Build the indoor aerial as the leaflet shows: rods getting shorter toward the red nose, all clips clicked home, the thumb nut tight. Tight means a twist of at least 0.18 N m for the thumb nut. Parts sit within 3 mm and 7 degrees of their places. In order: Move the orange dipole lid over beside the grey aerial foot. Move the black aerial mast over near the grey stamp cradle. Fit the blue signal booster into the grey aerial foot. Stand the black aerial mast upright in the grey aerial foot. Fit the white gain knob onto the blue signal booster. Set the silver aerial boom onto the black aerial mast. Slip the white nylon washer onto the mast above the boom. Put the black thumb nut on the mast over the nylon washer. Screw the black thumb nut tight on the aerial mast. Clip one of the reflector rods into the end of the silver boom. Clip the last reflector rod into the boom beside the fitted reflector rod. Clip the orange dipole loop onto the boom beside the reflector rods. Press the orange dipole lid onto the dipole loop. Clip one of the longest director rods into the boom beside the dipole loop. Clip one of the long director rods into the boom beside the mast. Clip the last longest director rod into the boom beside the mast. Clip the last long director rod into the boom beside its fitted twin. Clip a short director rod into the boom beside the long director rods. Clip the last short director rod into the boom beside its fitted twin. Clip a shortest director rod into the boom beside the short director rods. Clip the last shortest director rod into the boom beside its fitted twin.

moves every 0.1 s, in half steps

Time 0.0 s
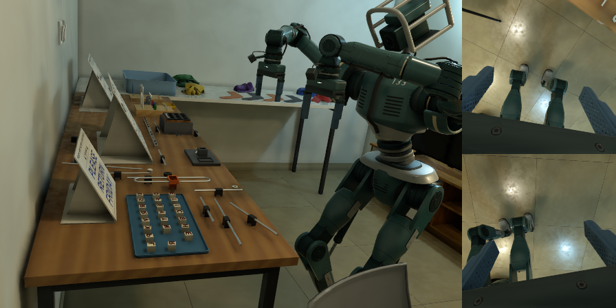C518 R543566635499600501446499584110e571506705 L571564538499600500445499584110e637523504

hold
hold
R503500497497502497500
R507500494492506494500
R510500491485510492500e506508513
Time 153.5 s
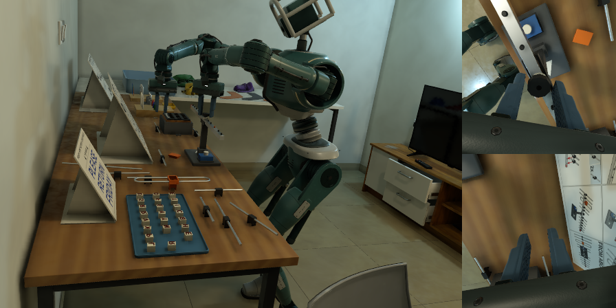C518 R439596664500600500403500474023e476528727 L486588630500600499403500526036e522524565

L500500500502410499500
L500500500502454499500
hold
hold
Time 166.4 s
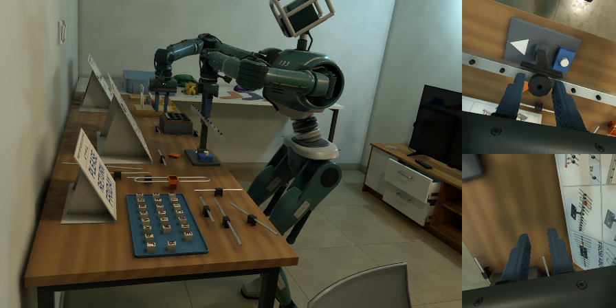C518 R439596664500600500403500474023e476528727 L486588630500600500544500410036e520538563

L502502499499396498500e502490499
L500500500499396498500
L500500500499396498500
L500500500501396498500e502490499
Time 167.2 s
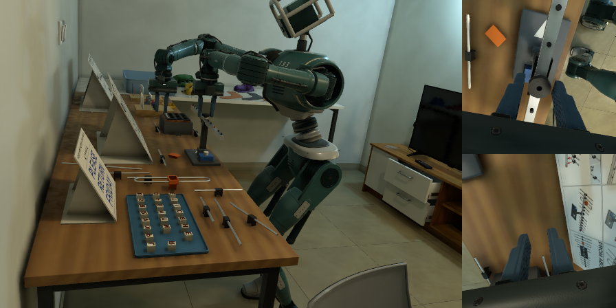C518 R439596664500600500403500474023e476528727 L486589630500600500593500538036e521535563

L500500500501396498500
L500500500499396498500
L500500500499396498500e502484501
L500500500500396500500
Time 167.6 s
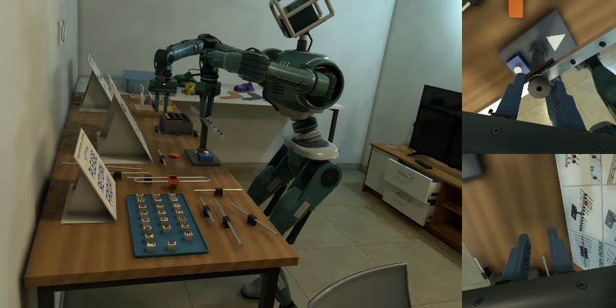C518 R439596664500600500403500474023e476528727 L486589630500600500542500591036e521532564

L500500500502396499500
L500500500501402498500
L500500500499438498500
L500500500500476500500
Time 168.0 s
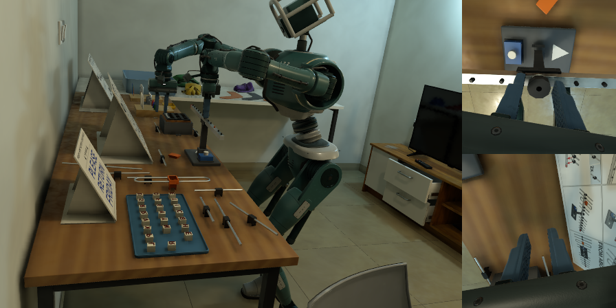C518 R439596664500600500403500474023e476528727 L486589630500600500488500599036e521530564

hold
hold
L500500500500500500464
hold
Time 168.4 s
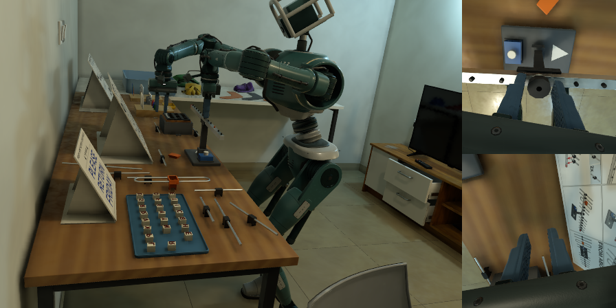C518 R439596664500600500403500474023e476528727 L486589630500600500487500599029e521531564

hold
hold
L500500500500508500500
L500500500500542500500e500498500
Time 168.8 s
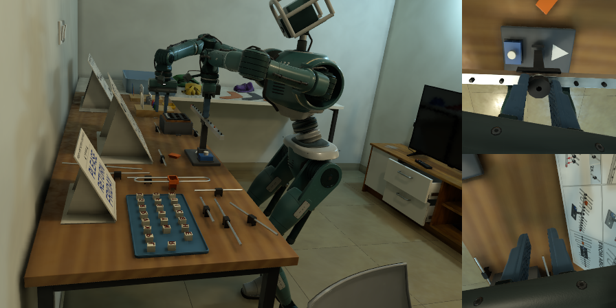C518 R439596664500600500403500474023e476528727 L486589630500600500492500600026e521531564

L500500500500578500500
L500500500499596502500
L500500500499600502500
L500500500499602502500e499508498
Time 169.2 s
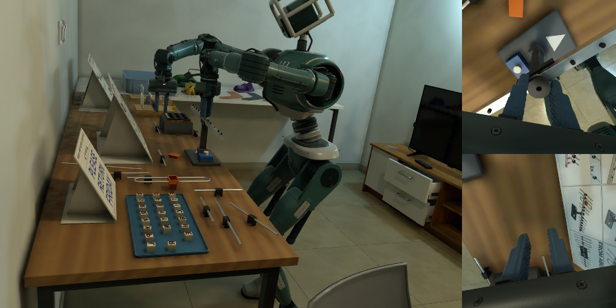C518 R439596664500600500403500474023e476528727 L486589630500600500557500582026e521533563

L500500500499602502500
L499500498499602502500
L499500498499602504500
L499500498499602504500e501504498
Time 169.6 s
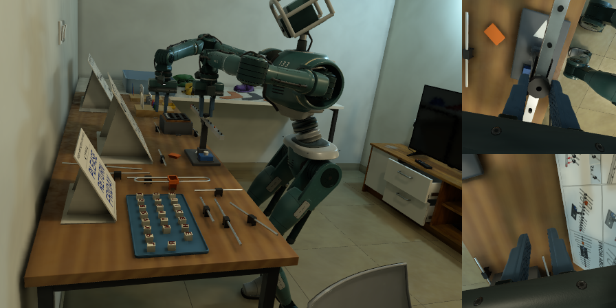C518 R439596664500600500403500474023e476528727 L486589630501600500597499523026e521535563

L499500498499602504500
L499500498499602504500
L498500499499602504500
L498500499501602504500e501502498
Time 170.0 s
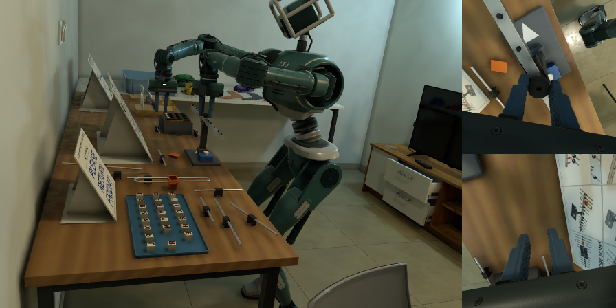C518 R439596664500600500403500474023e476528727 L486589630501600499592498460026e520537564

L498498499502602506500
L498500499502602506500
L498500499502602506500
L498500499501602504500
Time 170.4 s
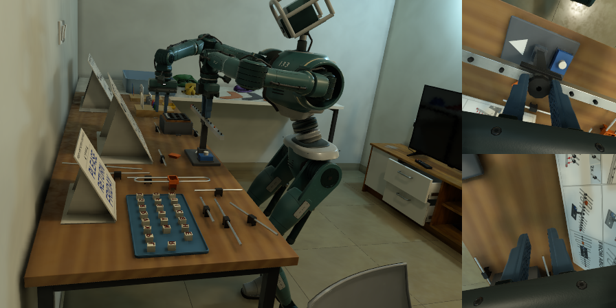C518 R439596664500600500403500474023e476528727 L486589630501600499533499406026e520538564

L498500499503596503500e503504495
L498498499503564503500
hold
L498498501501508502500
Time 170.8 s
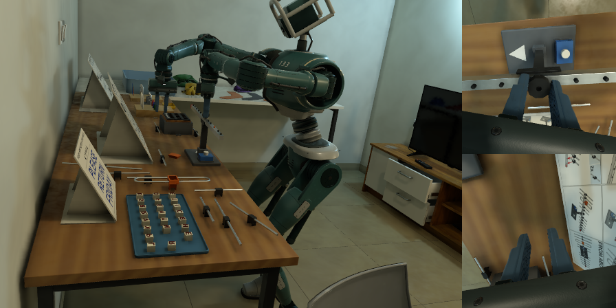C518 R439596664500600500403500474023e476528727 L486589630500600499499499400026e520538563

hold
hold
L498498501501502502510
L498498501502502501509
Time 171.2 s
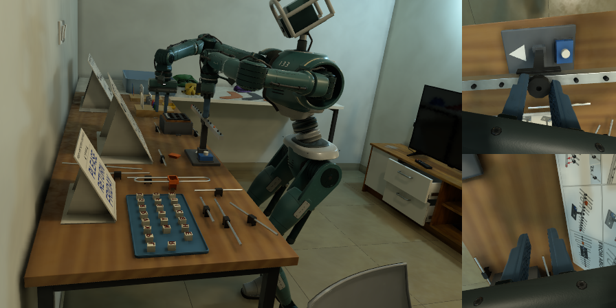C518 R439596664500600500403500474023e476528727 L486589630500600499498499400032e520538563

hold
L500500500500502500500
hold
hold
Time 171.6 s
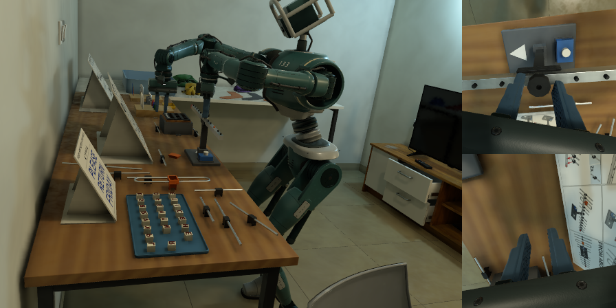C518 R439596664500600500403500474023e476528727 L486589630500600500497500400035e520538563

L500500500500500500464
hold
hold
hold
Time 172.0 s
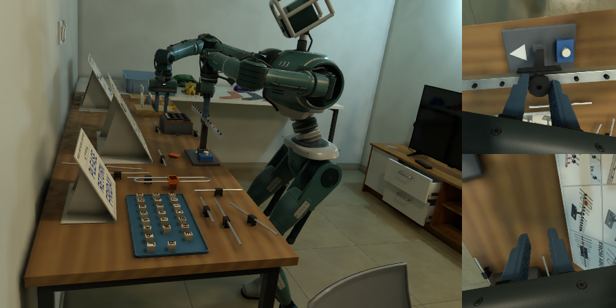C518 R439596664500600500403500474023e476528727 L486589630500600500497500400027e520538563

L500500500500514500500
L500500500500540500500
L500500500500548500500
L500500500500530500500
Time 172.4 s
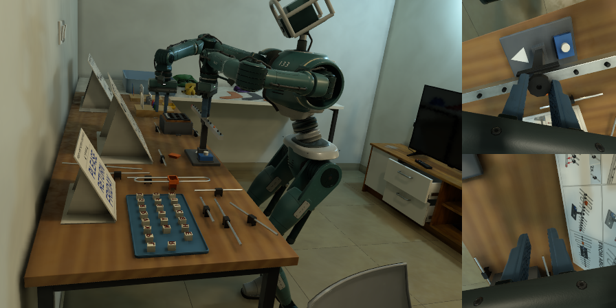C518 R439596664500600500403500474023e476528727 L486589630500600500475500403027e520539563

hold
hold
L500500500501504502510
L500500500501504502509
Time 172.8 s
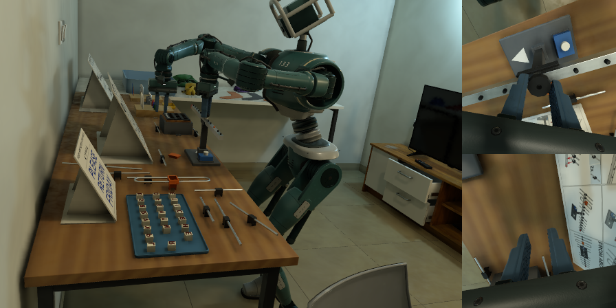C518 R439596664500600500403500474023e476528727 L486589630500600500473500404033e520539563

L500500500500502500500
hold
hold
hold
L501476498
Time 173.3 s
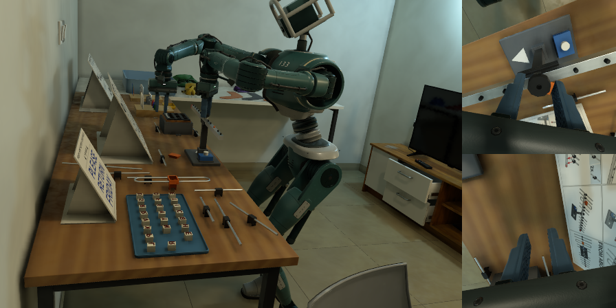C518 R439596664500600500403500474023e476528727 L486589630500600500473500404035e520539563

L502456491500496500497
L506460463500482500500
L511480430500468500500
L516496412500462500500e554496436
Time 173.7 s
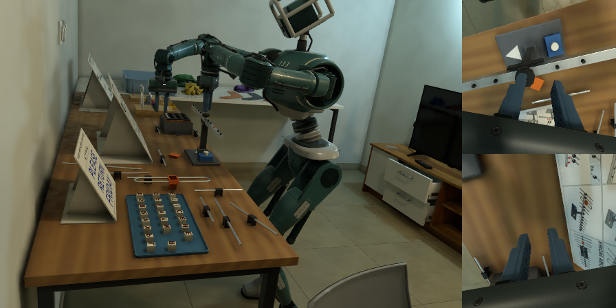C518 R439596664500600500403500474023e476528727 L487582622500600500484500401032e524536558

L515504410500462500500e557498439
L514508413500460500500e562504440
L516510412499460498500e561508447
L516510412499460498500e561506453
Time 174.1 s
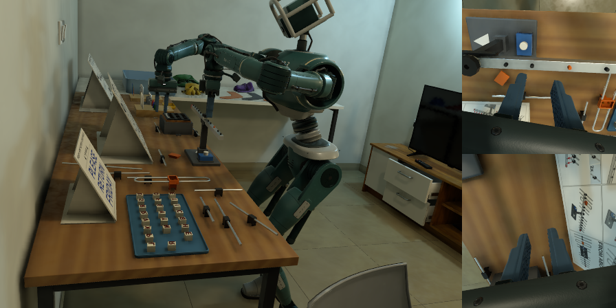C518 R439596664500600500403500474023e476528727 L491583604500600500513500401032e537537545

L516508412500460500500
L513508411498460501500
L515510410498462499500
L516512412499462498500
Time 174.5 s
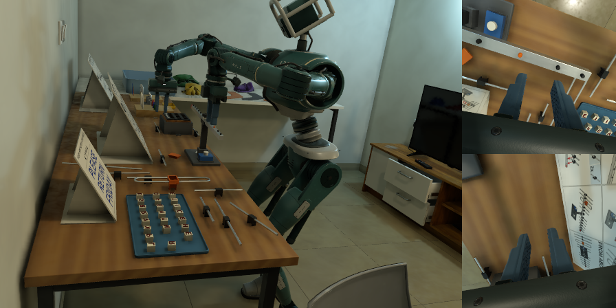C518 R439596664500600500403500474023e476528727 L494585585500600500540500409032e550539537

L516514412500460500500
L516520412500460500500
L514526413500460500500
L514530413498460501500
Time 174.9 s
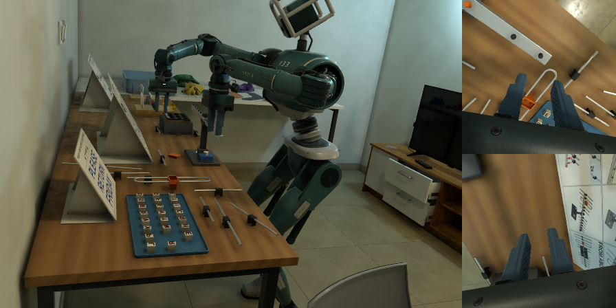C518 R439596664500600500403500474023e476528727 L497589567500600501565501424032e563542532

L516530412498462499500e552508487
L515530410499462498500e545506491
L515530410500460500500e540508493
L516530412500460500500e538510495
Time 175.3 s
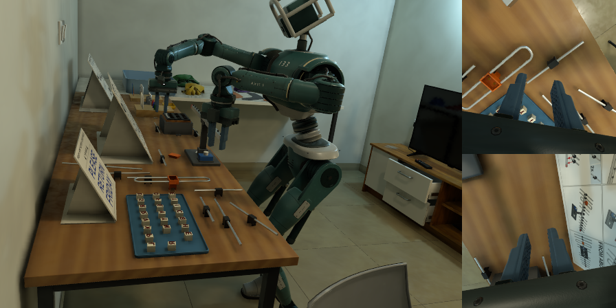C518 R439596664500600500403500474023e476528727 L500594551500600500582500442032e573544530

L516528412498460501500e532506497
L516530412498460501500e527504498
L516530412500460500500
L516530412500462500500
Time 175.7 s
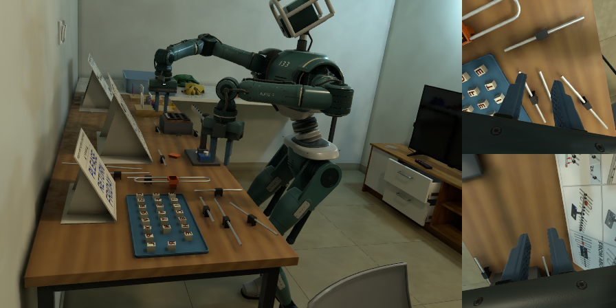C518 R439596664500600500403500474023e476528727 L504601530500600500596500472032e579545529

L516532412500462500500
L516530412498460501500
L516530412498460501500
L516530412498462501500
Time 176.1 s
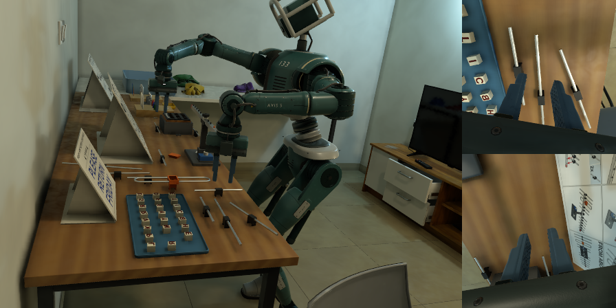C518 R439596664500600500403500474023e476528727 L507608512500600500600500501032e580547529

L515530414500462500500
L514526427500468500500
L509518445498474501500
L506510469498486501500
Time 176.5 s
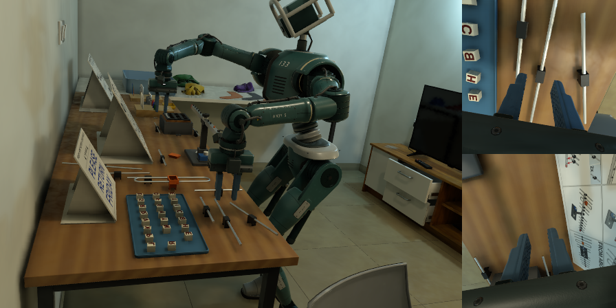C518 R439596664500600500403500474023e476528727 L510613497500600500598500522032e577549529

hold
L499500498
hold
L500500500
L500502500
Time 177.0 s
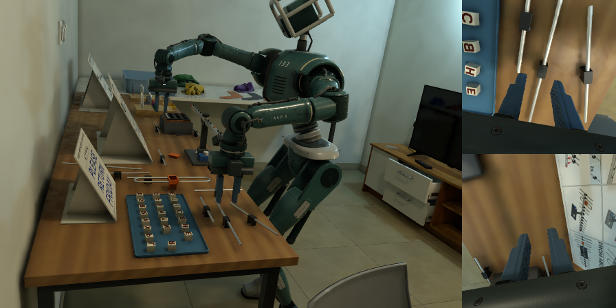C518 R439596664500600500403500474023e476528727 L510614495500600500597500526032e576549529

L504514499500498500500
L506528500
L508542500
L508548500e496506499
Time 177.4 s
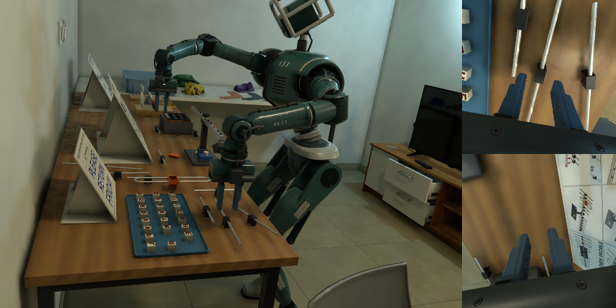C518 R439596664500600500403500474023e476528727 L512620494500600500596500527032e577551529

L504544499
L500532500
L500524500
L500516500
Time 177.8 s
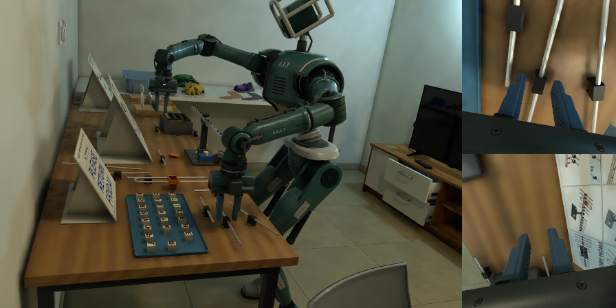C518 R439596664500600500403500474023e476528727 L512627494500600500596500527032e575552529

L500510500
hold
L500502500
L500500500500500500467
hold
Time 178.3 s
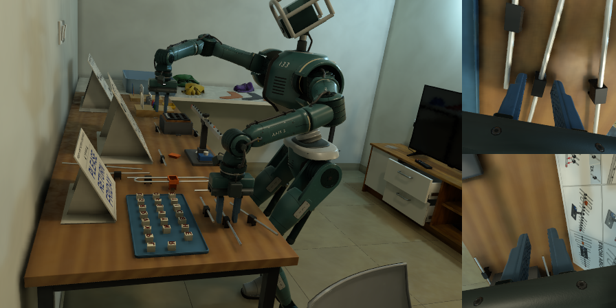C518 R439596664500600500403500474023e476528727 L512628494500600500596500527032e575552530

hold
L500500500
hold
hold
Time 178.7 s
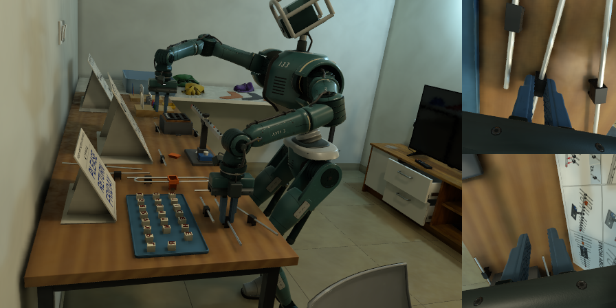C518 R439596664500600500403500474023e476528727 L512628494500600500596500527013e575552530

hold
hold
R511496503500512500477 L499478502500498500500
R520492505500526500500 L498456509500494500500
R527488507500536500500 L498444528501484502500
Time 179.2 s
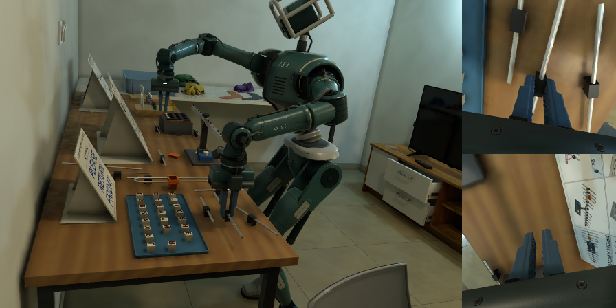C518 R441595664500600500401500486006e476528728 L512622496499600500595501530013e576551529

R529488508500540500500 L496448549503474503500
R532490509500540500500 L493454562504466505500
R532488509500538500500 L492462567504464505500
R529488508500540500500 L495468568503462503500
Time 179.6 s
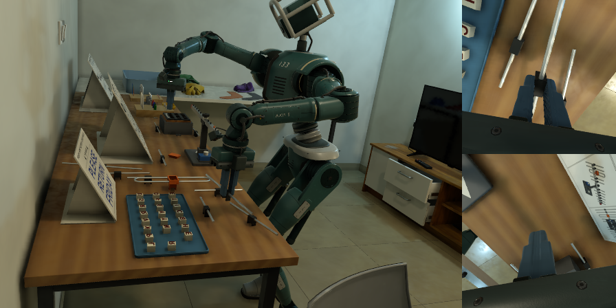C518 R448592666500600500401500515000e478525733 L511613509496600501585503552013e583548529

R529488508500540500500e508480512 L492466567506462505500
R529490508500540500500 L492466567506462505500
R531488507500540500500 L494466566504462505500
R531488507500540500500 L494468566504462505500
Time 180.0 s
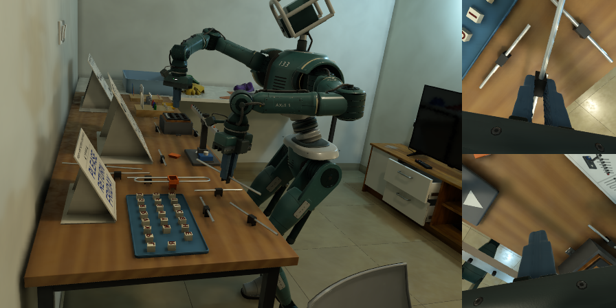C518 R454590667500600500408500539000e479522736 L509607521493600501570504571013e587547529

R531488507500538500500 L492466567504462505500
R529488508500538500500 L492468567506464505500
R530490510500540500500e510482512 L492468567506464505500
R532490509500540500500e512480511 L494468566506462505500
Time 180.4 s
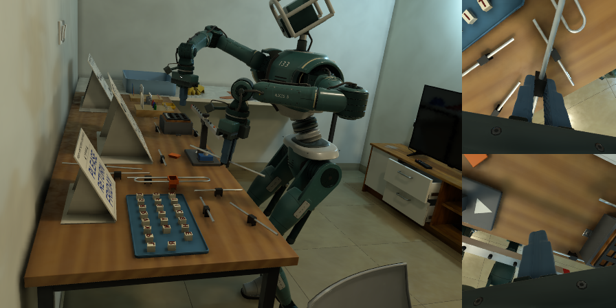C518 R461587669500600500425500566000e481519739 L508599537489599501546504589013e589546529

R531488507500540500500 L494466566504462505500
R529488508500540500500 L494466566503462503500
R529488508500540500500 L492466567503462503500
R531488507500540500500e506494507 L492468567506462505500e479486500
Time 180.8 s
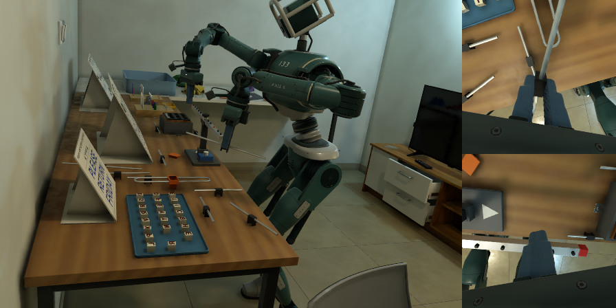C518 R467585671500600500444500583000e484516741 L507593549486599499523504597013e586545529

R531488507500538500500e511482509 L494468566506462505500
R527490507500536500500e513480509 L494466566504464505500
R523492506500530500500e510484507 L494468566504464505500
R514496504500518500500 L492468567504462505500
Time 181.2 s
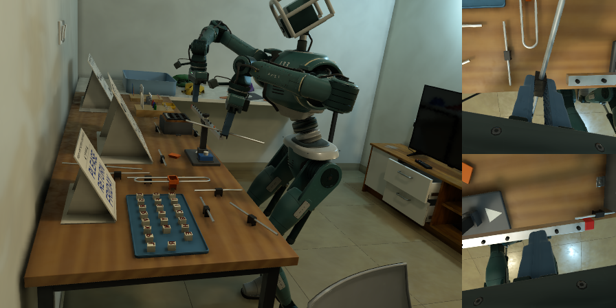C518 R473583672500600500469500595000e486512743 L505585564482598497493502600013e581542529

L494470564505462503500
R500500500 L496474557503468503500
L497482547501474504500
R500500500500500500500 L498490528501484502500
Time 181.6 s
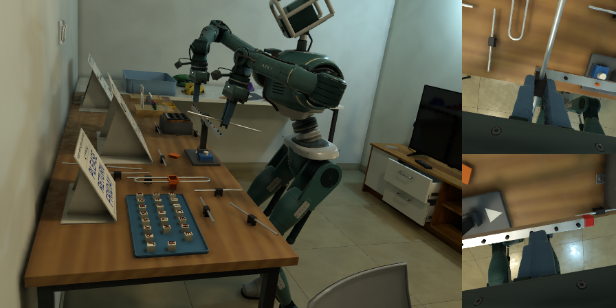C518 R473583672500600500470500595000e486512743 L504580575480598493472501596013e572539530

R500500500
hold
hold
R501508504500504500500 L498508499
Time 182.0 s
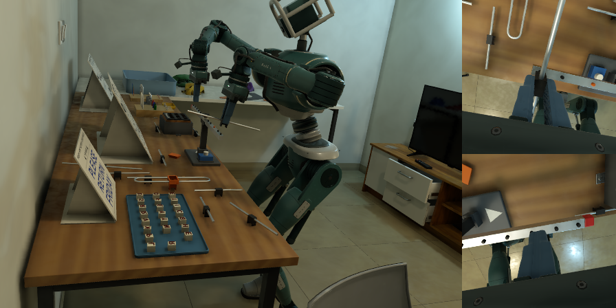C518 R473583672500600500470500595000e486512743 L504580576481598494471500596013e570539530

R503518510500506500500 L496516499500502500500
R503524510500506500500 L496518501
R504524507500506500500 L498518501500502500500
R503522503 L500520500
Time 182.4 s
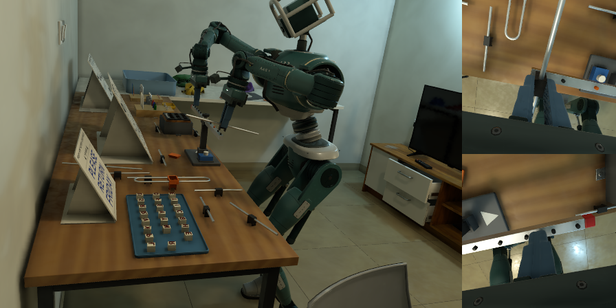C518 R474588674500600500475500597000e486514744 L504584576481598494472501596013e570540530

R501520502 L500520500
R500514500 L498518501
R500508500 L498514501
R500504500 L496508499
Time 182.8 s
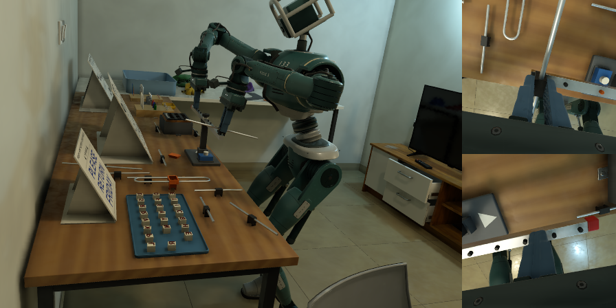C518 R474590674500600500475500597000e485515744 L503588576481598494472500596013e570542530

L495502497499500498500
R500502500 L495502497500500494500
L496502499503500489500
L496504499504500486500
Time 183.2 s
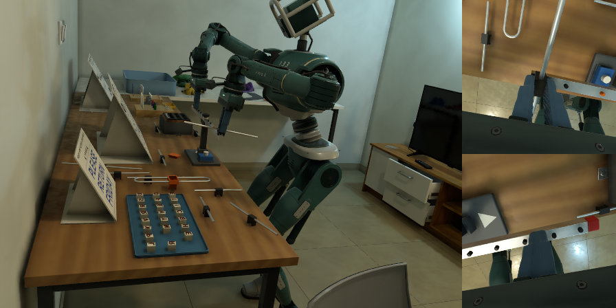C518 R474590674500600500475500597000e485515744 L503588575487599495472501596013e568542531

L496506499505500482500
L498510499505500480500
L498512501505500482500
L500508500503500489500
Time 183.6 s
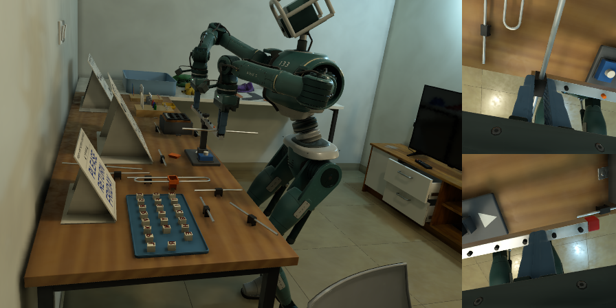C518 R474590674500600500475500597000e485515744 L502589575500600499472501596013e563542532

hold
hold
R498504501 L500512500
R498508501 L500520500
R498510501 L500526500
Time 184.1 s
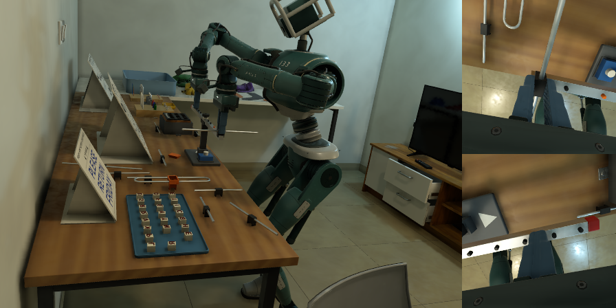C518 R474590674500600500475500597000e485515744 L502589575500600499472501596013e562542532

R498514501 L500530500
L500532500
R498516501 L500536500
hold
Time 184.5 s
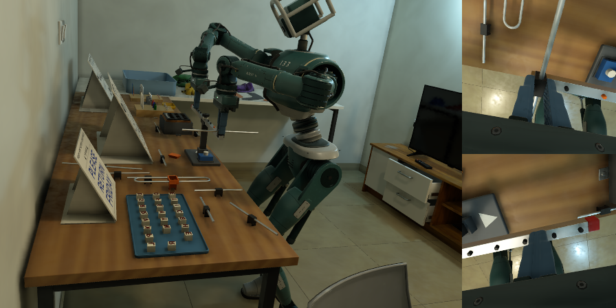C518 R474590674499600500475500597000e485515744 L502589575500600499472501596013e562542532

L500534500501500498500
R498512501 L500526500
R498508501 L500518500
R498506501 L500512500
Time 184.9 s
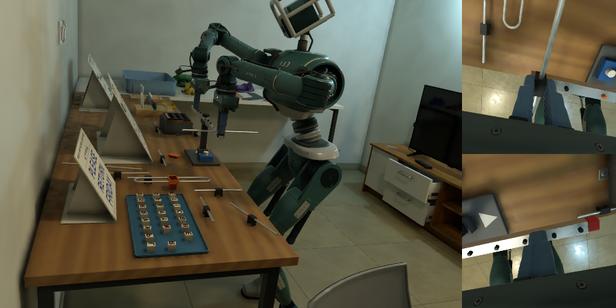C518 R474590674500600500475500597000e485516744 L502589575500600499472501596013e562542532

R498502501 L500506500
R498502501500500500500 L500504500
hold
hold
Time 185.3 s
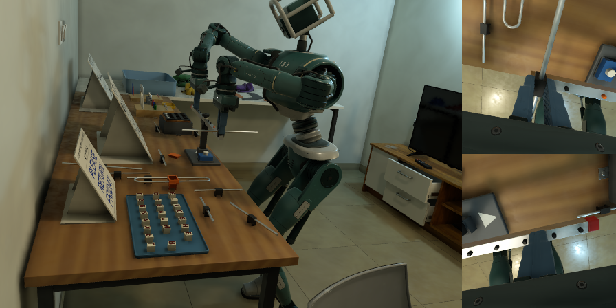C518 R474590674500600500475500597000e485516745 L502589575500600499472501596013e562542532

L500504500500500500510
L500504500500500500509
hold
hold
R500502500
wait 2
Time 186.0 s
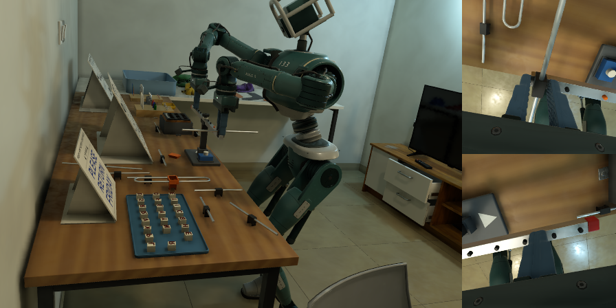C518 R474590674500600500475500597000e485516745 L502589575500600499472501596022e562542532

R500484500 L499478498e497484503
R500468500 L496458493
R500458500 L481462464500496500500
R500462500 L466488433500492500500
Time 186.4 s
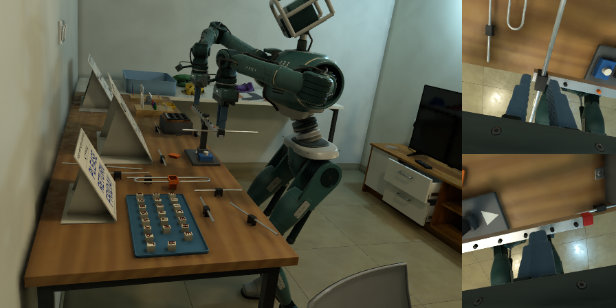C518 R474585674500600500475500597000e486514745 L501583573500600499471501596022e562539532

R499478498 L457522417500490500500
L459550418500490500500
R500500500 L460566420500492500500
L460570420500492500500
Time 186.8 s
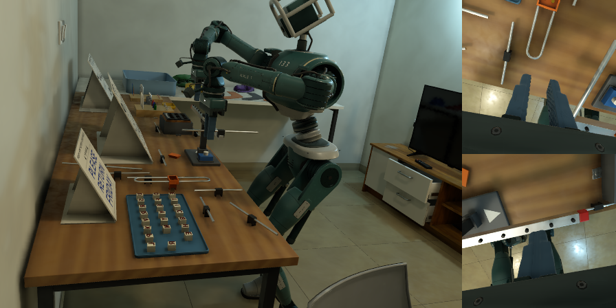C518 R474582674500600500475500597000e487513746 L492591556501600500465500594022e563543532

L460570420498492501500
L460570422499490502500
L461570424499490502500e478520509
L462566426499492502500e468516511
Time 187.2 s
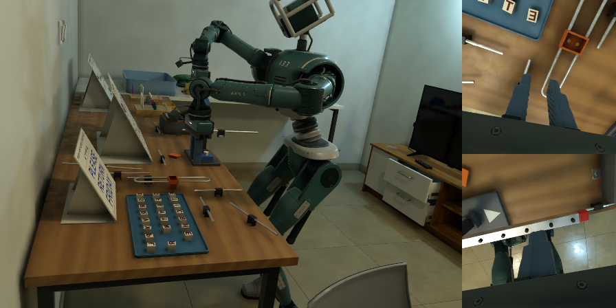C518 R474582674500600500475500597000e487512746 L485604541500600500459500591022e558547533

Re503496497 L470554440500494500500
L477538457500496500500
L487520477
hold
